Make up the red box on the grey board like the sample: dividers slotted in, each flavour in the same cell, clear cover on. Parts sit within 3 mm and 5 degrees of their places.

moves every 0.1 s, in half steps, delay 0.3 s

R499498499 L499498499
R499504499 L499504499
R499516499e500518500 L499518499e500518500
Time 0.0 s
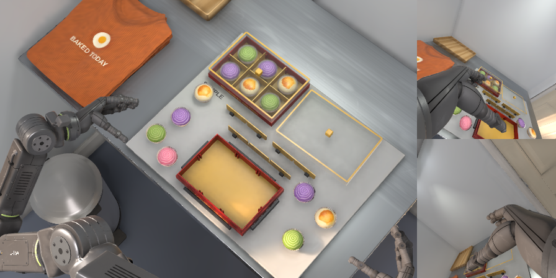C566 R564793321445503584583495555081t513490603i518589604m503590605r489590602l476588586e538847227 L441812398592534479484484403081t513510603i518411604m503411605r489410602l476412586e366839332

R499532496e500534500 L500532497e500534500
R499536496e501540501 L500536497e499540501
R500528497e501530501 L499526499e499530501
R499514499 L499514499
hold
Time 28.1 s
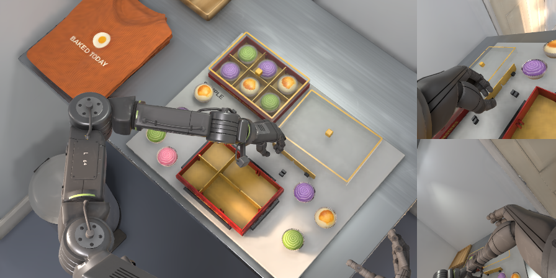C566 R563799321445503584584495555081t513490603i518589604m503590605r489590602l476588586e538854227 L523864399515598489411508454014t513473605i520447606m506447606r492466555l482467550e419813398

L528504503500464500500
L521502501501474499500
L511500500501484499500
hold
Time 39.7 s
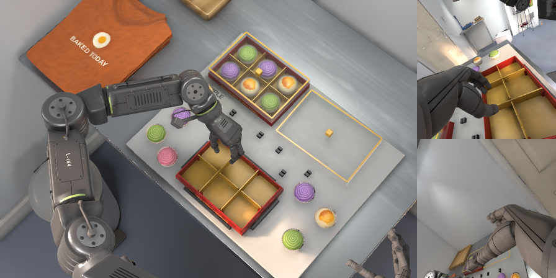C566 R563799321445503584583495555081t513490603i518589604m503590605r489590602l476588586e538854227 L493859395496597477416509553034t512486605i519434606m505444602r492466556l482467550e407809397

hold
Lm500500497
hold
L496500501500498500500t500491501i500505501
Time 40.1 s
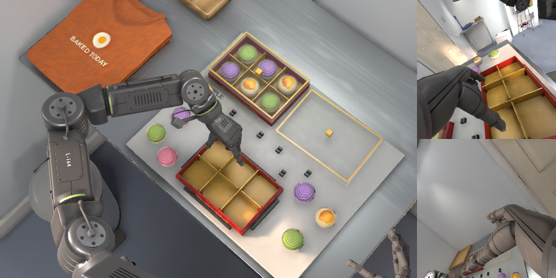C566 R563799321445503584583495555081t513490603i518589604m503590605r489590602l476588586e538854227 L493859395496597477416509553060t512510604i513411604m505463565r492466556l482467550e407809397

L492500506497496500500i500511501
L482502518496488501500t500492501i500508501
L470504530494482503500t500494500i500506500
L459506544492474506500t500494501i500505501m500500499r500500499
L451506555490466507500t500498500i500502500r500500499
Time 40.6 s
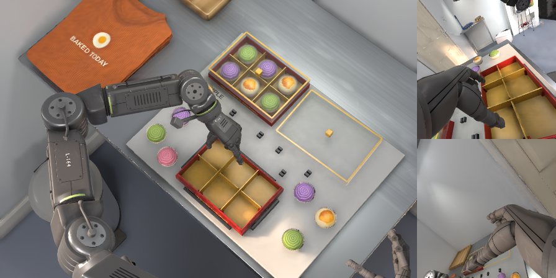C566 R563799321445503584583495555081t513490603i518589604m503590605r489590602l476588586e538854227 L492859396497597477415509552051t512504604i513417605m505463563r492466556l482467550e406809397

L445508564489462509500r500500499
L442508567487460510500r500500501
L439508567486460509500r500500501
L441508565486460509500
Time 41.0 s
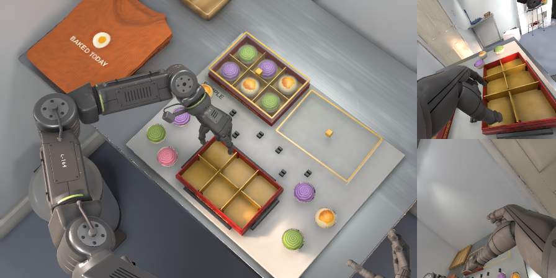C566 R563799321445503584583495555081t513490603i518589604m503590605r489590602l476588586e538854227 L487860402498596472409509540041t513497605i513424606m505463562r492466555l482467550e401807395

L441508565489462509500
L441508565489462509500
L444508562489462509500
L448508558489466509500
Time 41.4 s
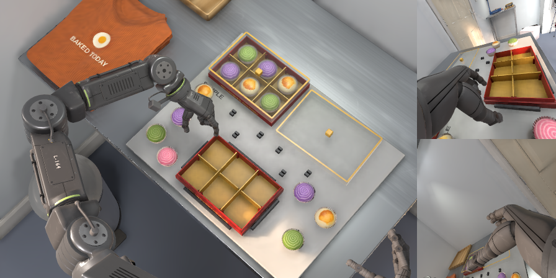C566 R563799321445503584583495555081t513490603i518589604m503590605r489590602l476588586e538854227 L477862414500593464402507517043t512498604i513423605m505463562r492466556l482467550e396805394

L456506547490472507500
L469504534494480506500
L480502520497486503500
hold
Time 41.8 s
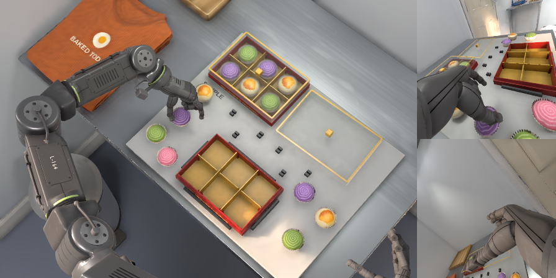C566 R563799321445503584583495555081t513490603i518589604m503590605r489590602l476588586e538854227 L468863424505590457400503495043t512498604i513423605m505463562r492466556l482467550e393804392

hold
hold
hold
L500502497
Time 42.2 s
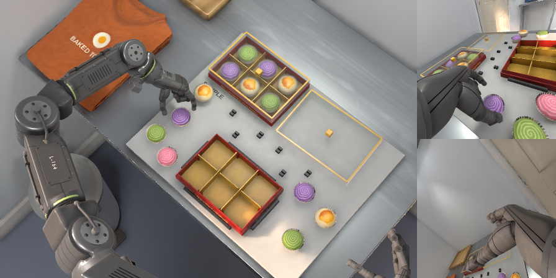C566 R563799321445503584583495555081t513490603i518589604m503590605r489590602l476588586e538854227 L463864429507589455401500485043t512498604i513423605m505463562r492466556l482467550e393804392

L500508497
L500520497
L500528497
L500534497
L499532499
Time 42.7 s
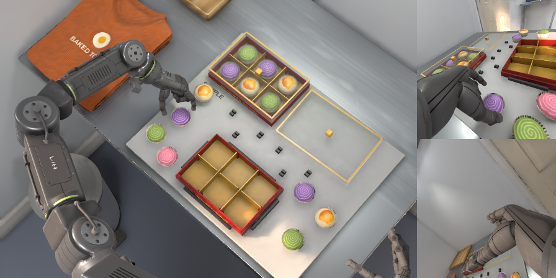C566 R563799321445503584583495555081t513490603i518589604m503590605r489590602l476588586e538854227 L463865429507589455401500485043t512498604i513423605m505463562r492466556l482467550e393804392

L499526499
L500518497t500498500i500504500
L500510497t500496500i500506500
L500504497t500496500i500506500
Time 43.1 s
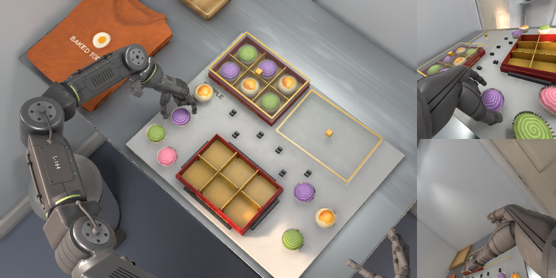C566 R563799321445503584584495555081t513490603i518589604m503590605r489590602l476588586e538854227 L463871429507589455401500485043t512498604i513423605m505463562r492466556l482467550e394806393

L500502497t500496500i500506500
Lt500497500i500506500
Lt500501500i500501500
L499500499t500496500i500505500r500500499
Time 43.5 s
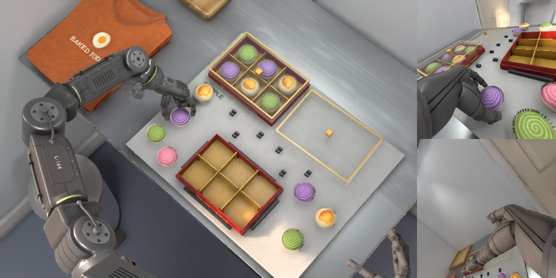C566 R563799321445503584584495555081t513490603i518589604m503590605r489590602l476588586e538854227 L463873429507589455401500485036t512495604i513429605m505463562r492466556l482467550e395807393

Lt500494500m500500497r500500497l500500498
Lt500493500i500506500
Lt500493500i501507500
L500498497m500500497r500500498l501500498
L500494497r500500498
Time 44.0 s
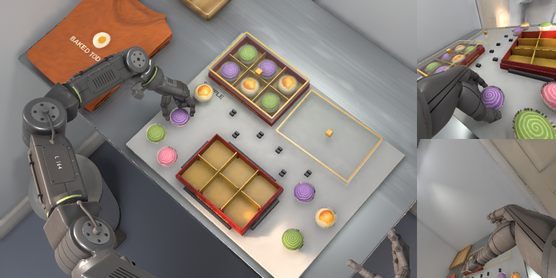C566 R563799321445503584584495555081t513490603i518589604m503590605r489590602l476588586e538854227 L463873429507589455401500485034t513494604i512432605m505463560r492466554l482467549e395807393

L500486497m500500497r500500498
L500474497
L500456497r500499499l500499499
L501446487500502500500
L506440475
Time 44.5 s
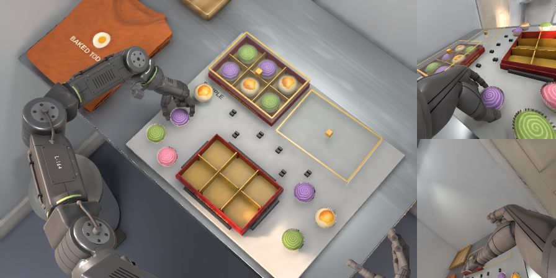C566 R563799321445503584583495555081t513490603i518589604m503590605r489590602l476588586e538854227 L463872429507589455401500485033t512493605i513433606m505463557r492466551l483467546e395807393

L513448453500504500500
L521462428500506500500r499499499
L528478404500508500500
L531488387500508500500
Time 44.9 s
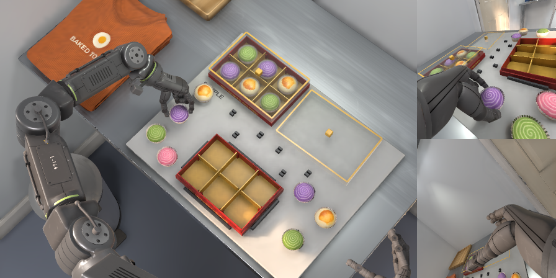C566 R563799321445503584583495555081t513490603i518589604m503590605r489590602l476588586e538854227 L464865428507589455401500485032t512493605i513433606m505463556r492466551l482466545e393804392

L533496378499510499500
L535500374499510499500
L532504382497510500500
L528506398
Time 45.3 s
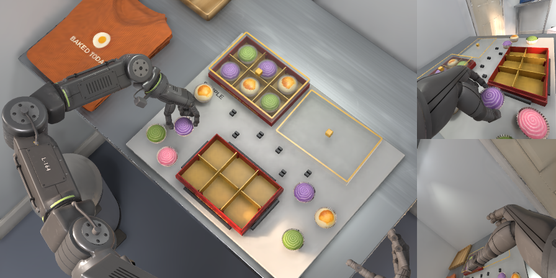C566 R563799321445503584583495555081t513490603i518589604m503590605r489590602l476588586e538854227 L468860414505590456401500489032t512493605i513433606m505463556r491465550l482466545e387799390

L521508422499506499500
L514510449
L507508470t502494500i500505499
L503506486500502500500
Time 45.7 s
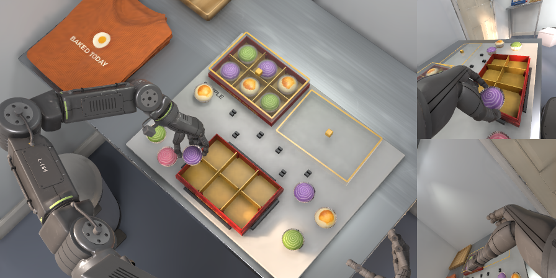C566 R563799321445503584583495555081t513490603i518589604m503590605r489590602l476588586e538854227 L474861395502589455400500494032t512492605i513433606m505463556r491465550l482466545e385797388

hold
hold
L499498499
hold
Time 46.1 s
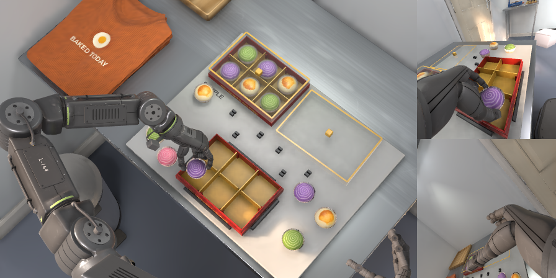C566 R563799321445503584583495555081t513490603i518589604m503590605r489590602l476588586e538854227 L475862389502589455400500496032t513492605i513433605m505463556r491465550l482466545e385798388

hold
L501502499t499494500
L501506499
L501516499
L503524500
L503530500
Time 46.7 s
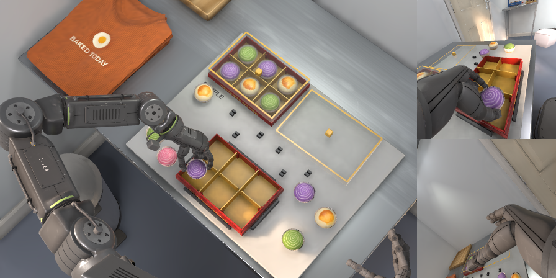C566 R563799321445503584584495555081t513490603i518589604m503590605r489590602l476588586e538854227 L476863389502589455400500497032t513492605i513433605m505463556r491465550l482466545e386798389

L501534499
L500530497
L499526499t501496500i500504500
L500516497t500499500i500501500
